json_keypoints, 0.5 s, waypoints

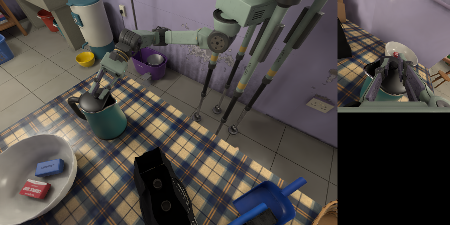R 839 93 232, 75 58 -31, 66 -64 40, 21. Camera 777 558 675, -24 -51 -82, -90 43 0
{"arm": {"points": [748.6, 22.5, 269.0, 825.0, 105.9, 223.7, 852.4, 79.4, 240.2]}}

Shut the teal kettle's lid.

{"arm": {"points": [752.6, 24.2, 253.2, 828.1, 104.2, 202.2, 852.5, 81.6, 215.3]}}
